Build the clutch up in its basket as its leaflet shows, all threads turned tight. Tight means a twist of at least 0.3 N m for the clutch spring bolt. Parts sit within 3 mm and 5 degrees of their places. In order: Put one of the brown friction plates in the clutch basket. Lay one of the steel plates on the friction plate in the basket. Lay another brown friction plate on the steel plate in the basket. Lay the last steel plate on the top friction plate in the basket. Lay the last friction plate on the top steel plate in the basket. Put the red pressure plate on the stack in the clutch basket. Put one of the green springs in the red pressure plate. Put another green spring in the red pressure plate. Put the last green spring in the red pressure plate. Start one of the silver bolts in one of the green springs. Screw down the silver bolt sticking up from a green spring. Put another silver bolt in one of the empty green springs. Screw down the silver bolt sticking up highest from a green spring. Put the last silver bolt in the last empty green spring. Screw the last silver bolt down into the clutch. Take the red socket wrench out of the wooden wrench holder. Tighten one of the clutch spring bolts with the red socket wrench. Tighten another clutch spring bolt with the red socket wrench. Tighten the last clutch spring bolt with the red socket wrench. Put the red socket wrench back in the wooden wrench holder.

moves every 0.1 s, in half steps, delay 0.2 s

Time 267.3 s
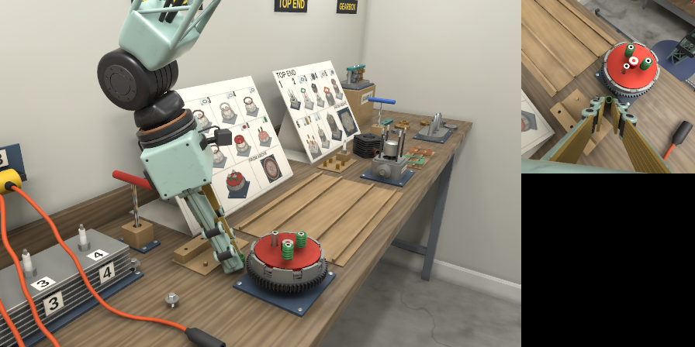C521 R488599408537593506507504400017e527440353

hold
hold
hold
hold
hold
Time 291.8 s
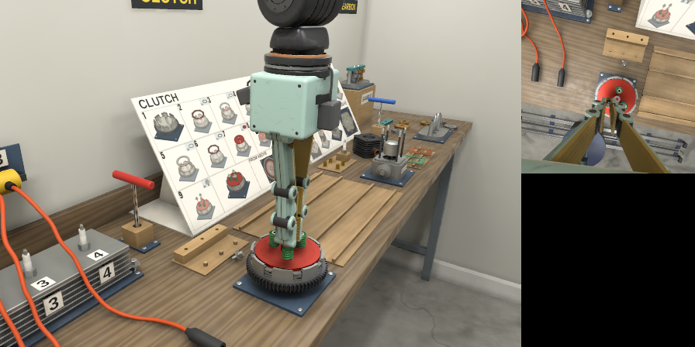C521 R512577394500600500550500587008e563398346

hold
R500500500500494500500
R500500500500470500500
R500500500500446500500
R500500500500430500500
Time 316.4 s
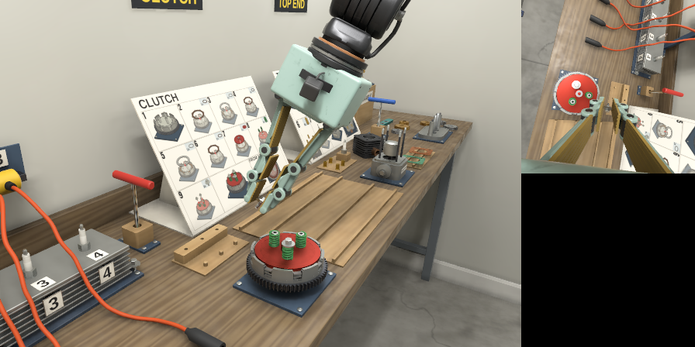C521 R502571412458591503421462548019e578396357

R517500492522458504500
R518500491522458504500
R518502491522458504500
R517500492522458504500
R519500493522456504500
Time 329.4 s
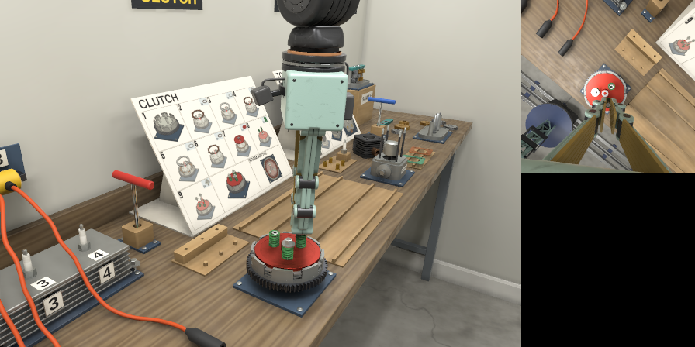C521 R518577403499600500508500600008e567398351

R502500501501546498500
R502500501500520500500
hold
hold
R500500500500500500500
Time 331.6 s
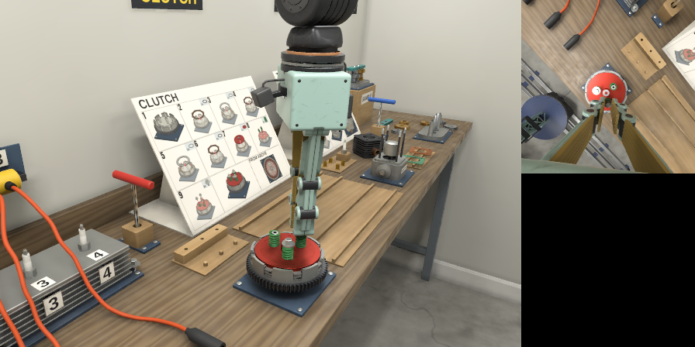C521 R518577403500600500479500598016e567399351

R500500500500418500500
R500500500500418500500
R500500500500420500500
R500500500500420500500
R500500500500420500500
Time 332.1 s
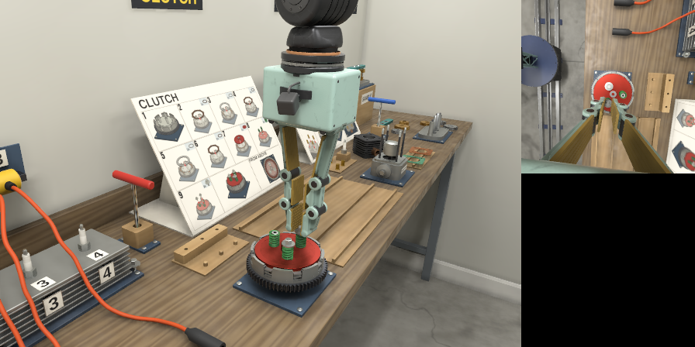C521 R518577403500600500417500555016e567399351

R500500500500418500500
R500500500500418500500
R500500500500420500500
R500500500500420500500
R500500500500418500500
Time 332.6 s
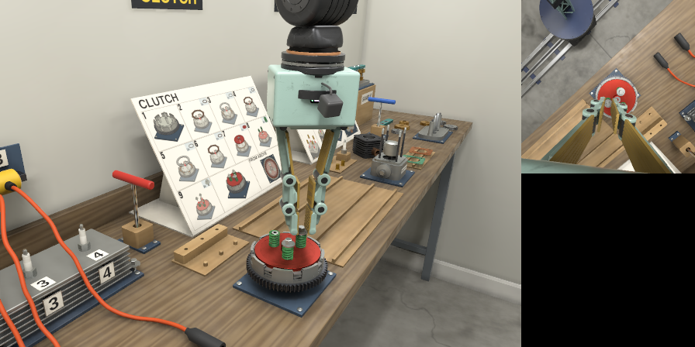C521 R518577403500600500402500482016e567399351

R500502500500418500500
R500500500500420500500
R500500500500420500500
R500500500500420500500
R500502500500418500500
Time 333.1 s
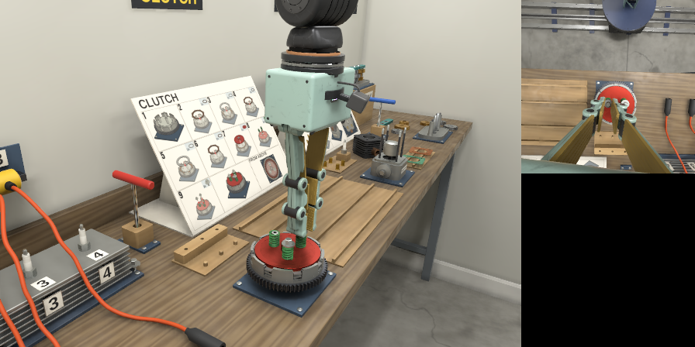C521 R518577403500600500442500418016e567399352

R500500500500418500500
R500500500502420501500
R500500500502420501500
R500500500500420500500
R500500500500418500500
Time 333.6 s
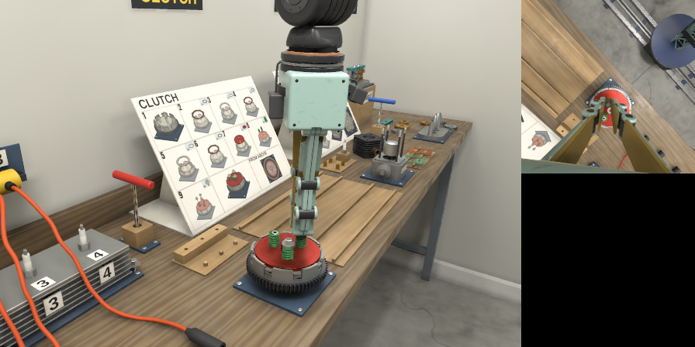C521 R518577403500600500516500401016e567399351

R500500500500418500500
R502500501500420500500
R500500500500420500500
R500500500500422500500
R500500500500428500500
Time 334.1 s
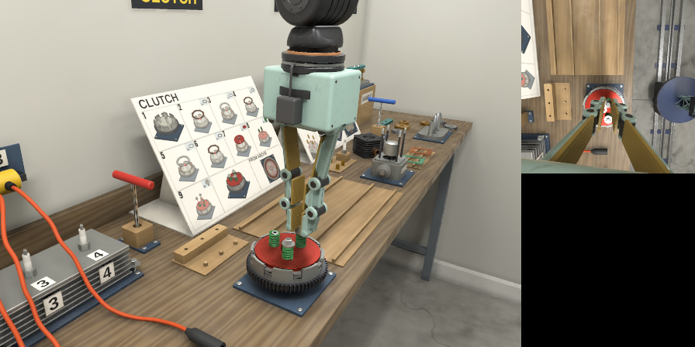C521 R518577403500600500580500440016e567399351

R500502500500440500484
R500500500500466500500
hold
R500500500500500500500
hold
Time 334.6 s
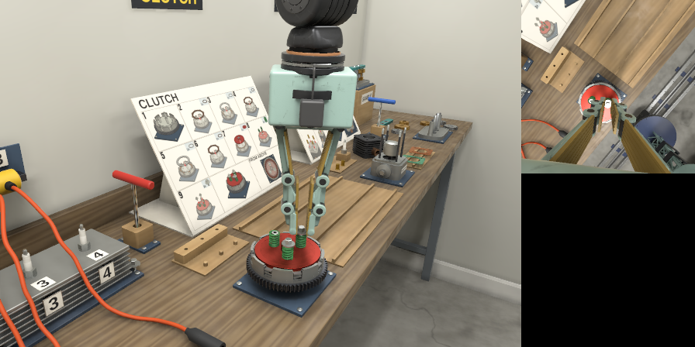C521 R518577403500600500600500494010e567399352

hold
R500500500500506500500
R500500500500528500500
R500500500500554500500
R500500500500570500500
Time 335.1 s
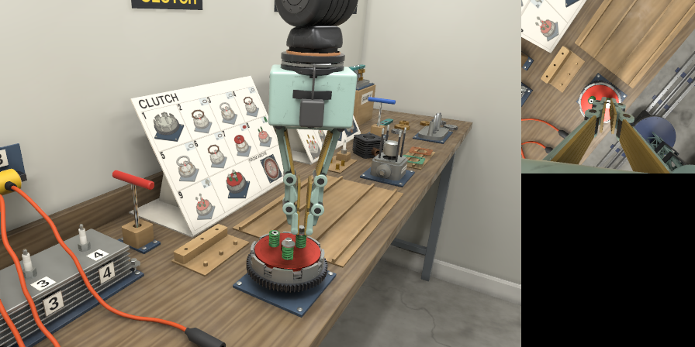C521 R518577403500600500600500494008e567399352

R500500500500578500500
R500500500500580500500
R500500500500580500500
R500500500500580500500
R500500500500582500500
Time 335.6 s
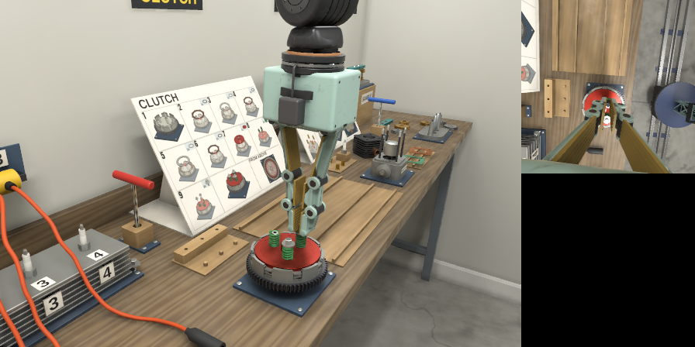C521 R518578403500600500575500434008e567399352

R500500500500582500500
R500500500500582500500
R499500502500580500500
R499500502500580500500
R499500502500580500500
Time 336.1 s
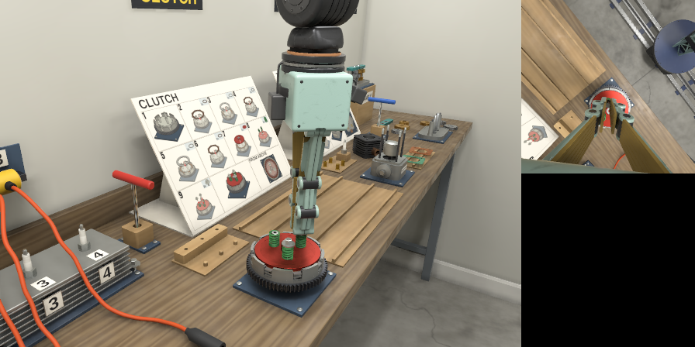C521 R518578403500600500508500400008e567399351

R499500502500582500500
R499500502500582500500
R499500502500580500500
R499500502500580500500
R499500502500582500500
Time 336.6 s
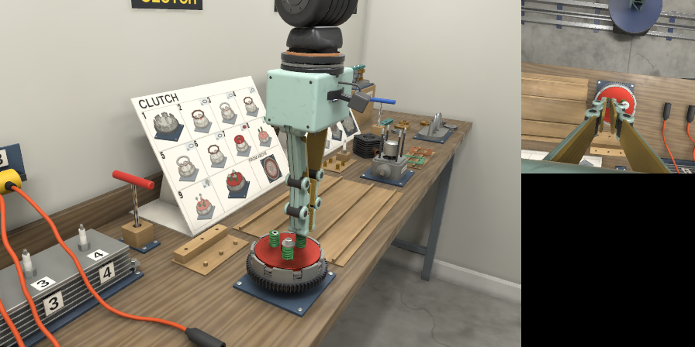C521 R518578403500600500436500423008e567399351

R499500502500580500500
R499500502500580500500
R501500503500582500500
R501500503500582500500
R501500503500580500500
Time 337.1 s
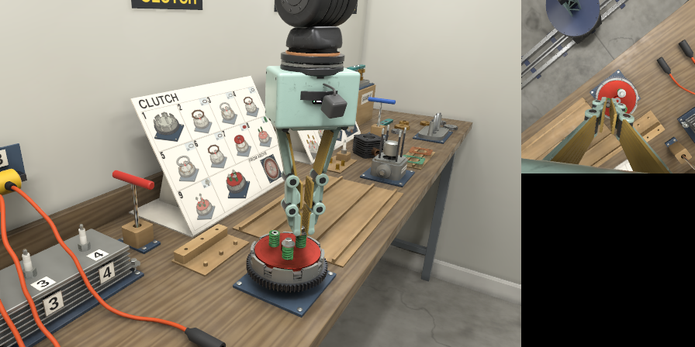C521 R518578403500600500401500489008e567399352

R499500502500580500500
R501500503500580500500
R501500503500582500500
R501500503500582500500
R502500501500580500500
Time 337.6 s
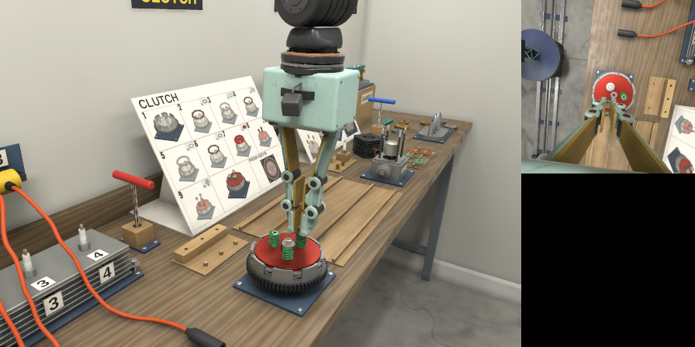C521 R518578403500600500421500561008e567399352

R502500501500580500500
R502500501500582500500
R502500501500582500500
R502500501500580500500
R502500501500578500500
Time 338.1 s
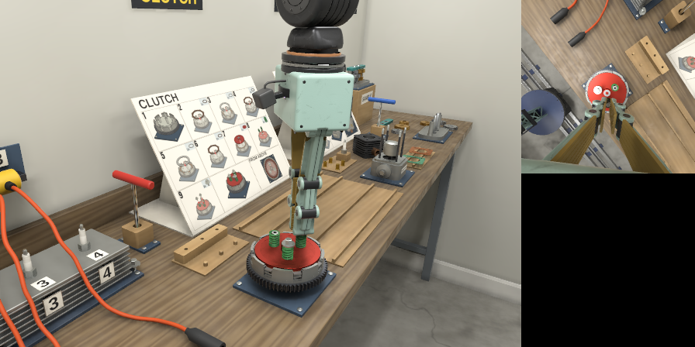C521 R518578403500600500479500598008e567399352

R502500501500570500500
R502500501498554499500
R502500501498528499500
R502500501500508500500
hold
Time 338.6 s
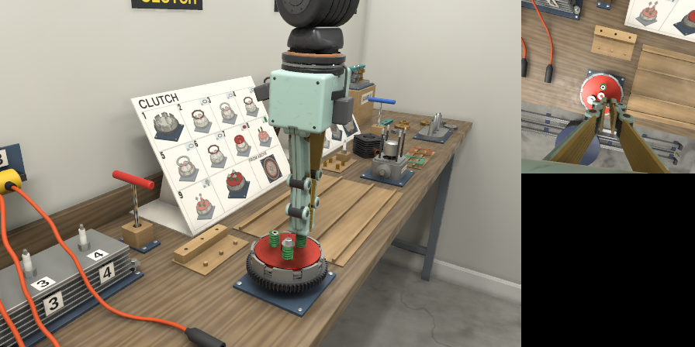C521 R518578403500600500551500586008e567399352

hold
R500500500500500500510
R502500501501500498507
hold
R500500500500498500500
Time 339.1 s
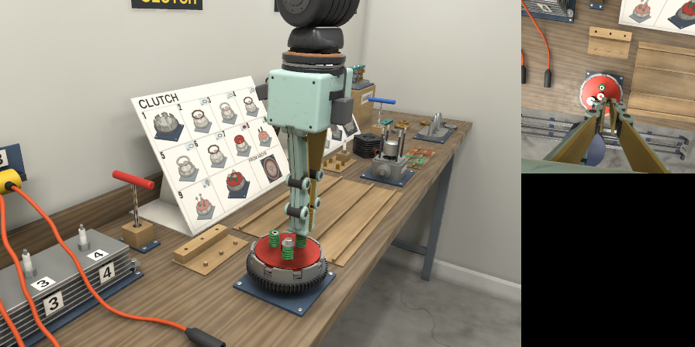C521 R518578403499600500555501584008e567399352

R500500500500488500500
R500500500500466500500
R500500500500442500500
R500500500500428500500
R500500500500420500500
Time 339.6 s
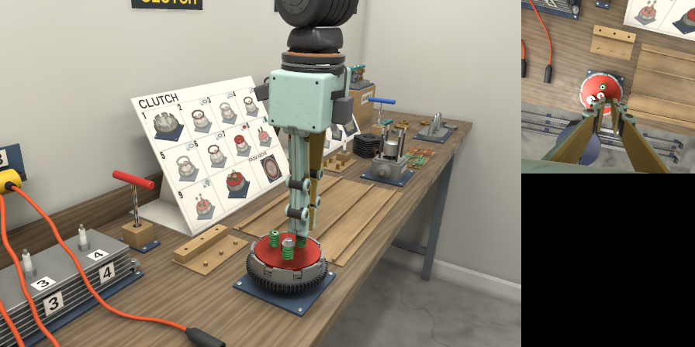C521 R518578403500600500544500590016e567399352

R500500500500418500500
R500500500500420500500
R500500500500420500500
R500500500500418500500
R500500500500418500500
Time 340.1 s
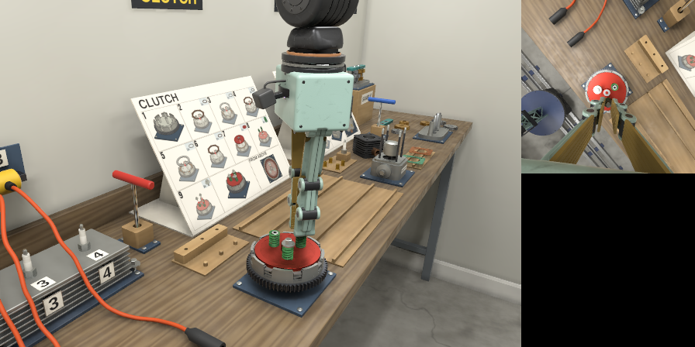C521 R518578403500600500473500596016e567399352

R500500500500420500500
R500500500500420500500
R500500500500420500500
R500500500500418500500
R500500500500418500500
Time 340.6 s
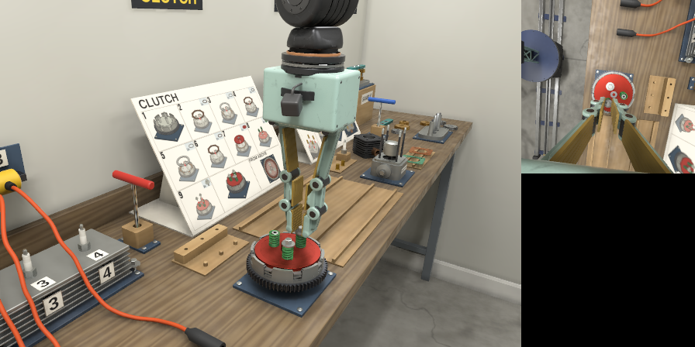C521 R518578403500600500413500550016e567399352

R500500500500420500500
R500500500500420500500
R500500500500420500500
R500500500500418500500
R500500500500418500500
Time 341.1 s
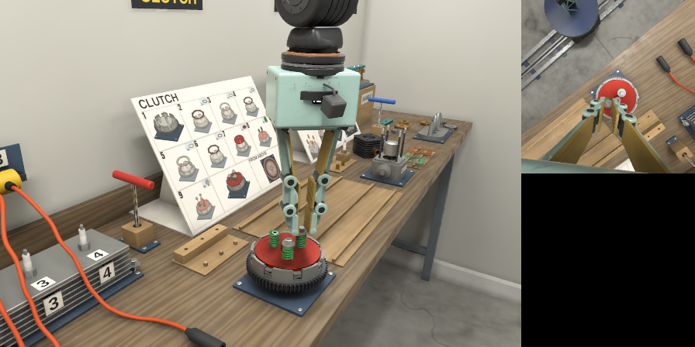C521 R518578403500600500401500483016e567399352

R500500500500420500500
R500500500500420500500
R500500500500418500500
R500500500500418500500
R500500500500420500500
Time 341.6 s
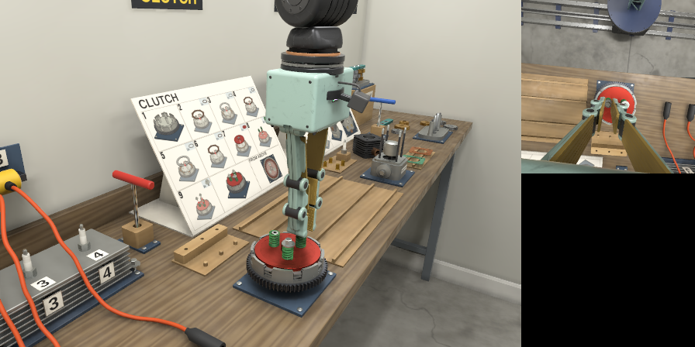C521 R518578403500600500441500419016e567399352

R500500500500420500500
R500500500500420500500
R500500500500420500500
R500500500500418500500
R500500500500418500500
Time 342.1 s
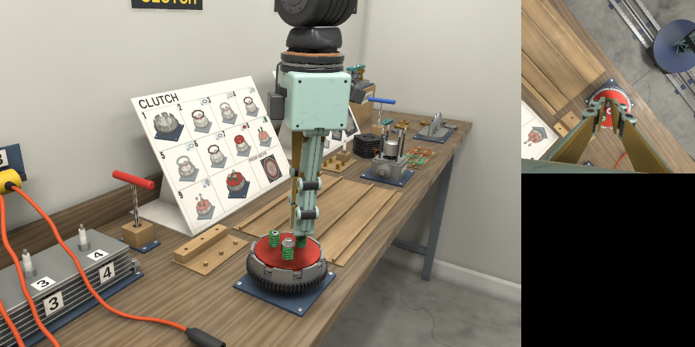C521 R518578403500600500515500401016e567399352

R500500500500420500500
R500500500499420502500
R500500500499420502500
R502500501502424501500
R500500500502430501500
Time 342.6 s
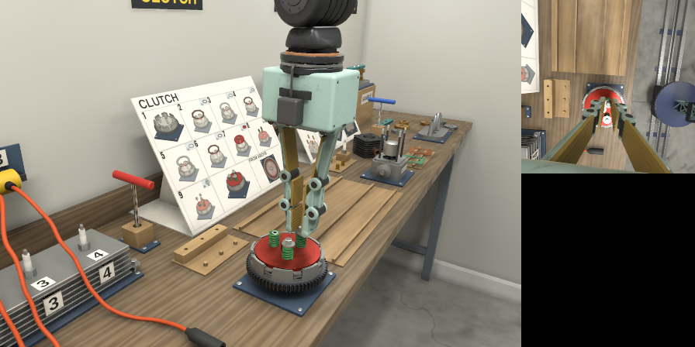C521 R518578403500600500584500446016e567399352

R500500500500450500484
R500500500500478500500
hold
R500500500500500500500
hold
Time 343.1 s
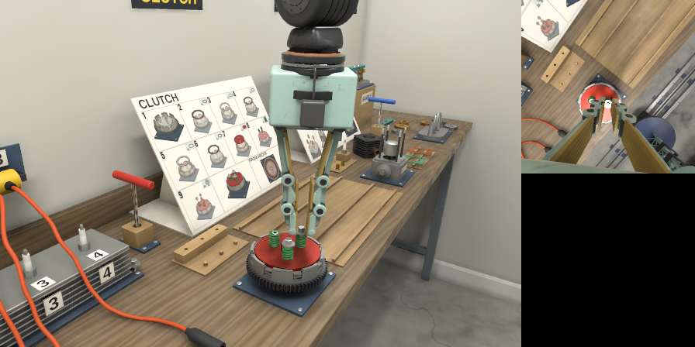C521 R518578403500600500600500495016e567399352

hold
R500500500500514500500
R500500500500540500500
R500500500500562500500
R500500500500574500500
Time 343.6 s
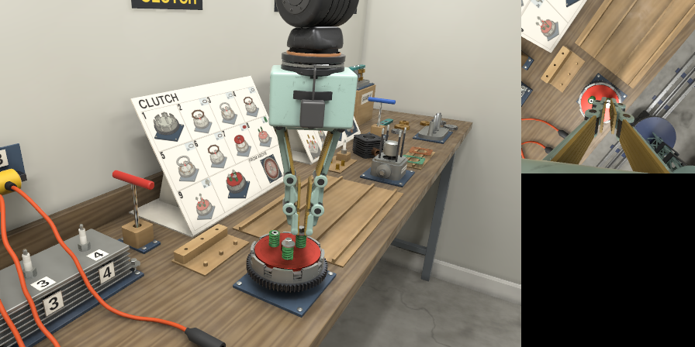C521 R518578403500600500600500491008e567399352

R500500500500580500500
R500500500500582500500
R500500500500580500500
R500500500500580500500
R500500500500582500500
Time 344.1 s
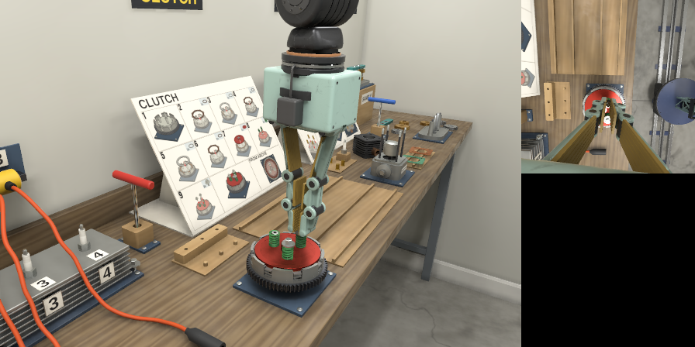C521 R518578403500600500572500430008e567399351

R500500500500582500500
R499500502500580500500
R499500502499580502500
R499500502499582502500
R499500502500582500500
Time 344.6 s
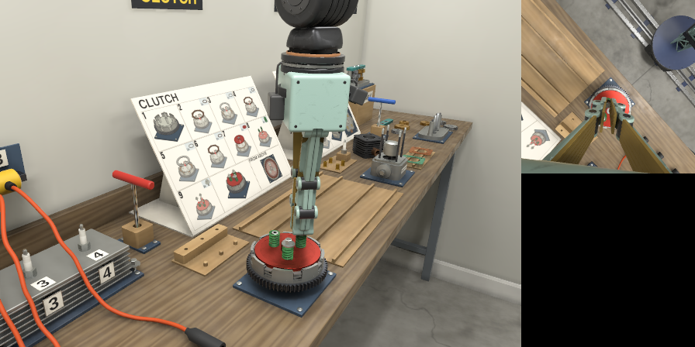C521 R518578403500600500503500400008e567399351

R499500502500580500500
R499500502500580500500
R499500502499582502500
R499500502500582500500
R499500502500580500500
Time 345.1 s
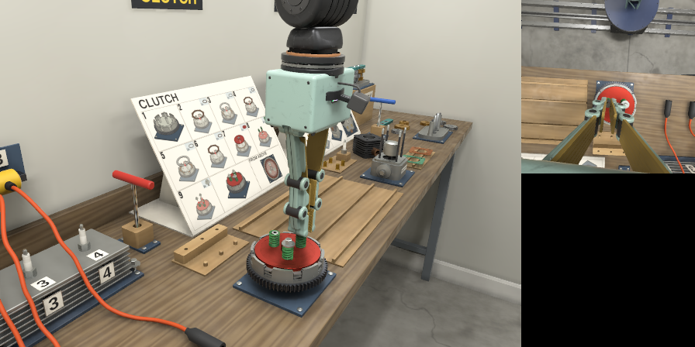C521 R518578403500600500432500426008e567399351

R499500502500580500500
R501500503500582500500
R499500502500582500500
R499500502500582500500
R499500502500582500500
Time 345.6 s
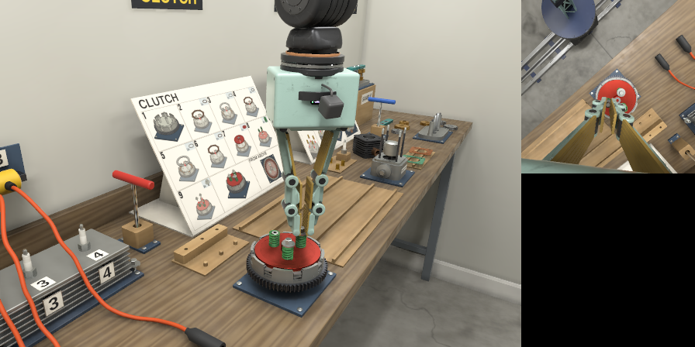C521 R518578403500600500400500495008e567399352

R501500503500580500500
R502500501500580500500
R502500501500580500500
R500500500500582500500
R502500501500582500500
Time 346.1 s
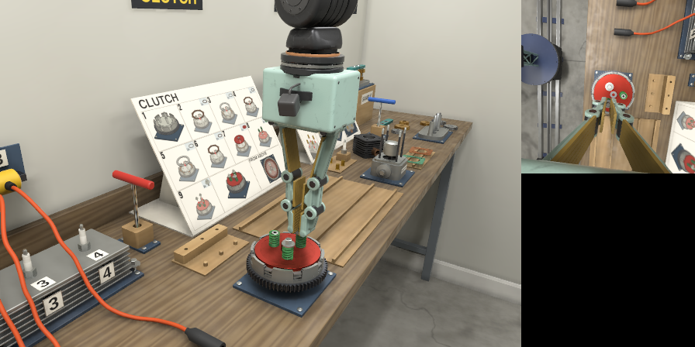C521 R518578403500600500425500566008e567399352

R502500501500580500500
R502500501500580500500
R502500501500582500500
R502500501500580500500
R500500500500576500500
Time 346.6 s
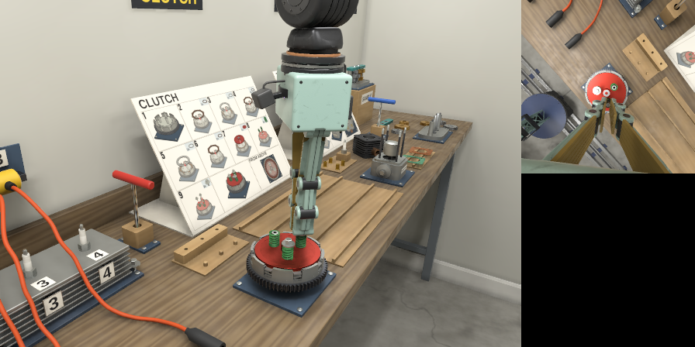C521 R518578403500600500492500600008e567399352

R500500500500568500500
R502500501500544500500
R502500501500518500500
hold
hold
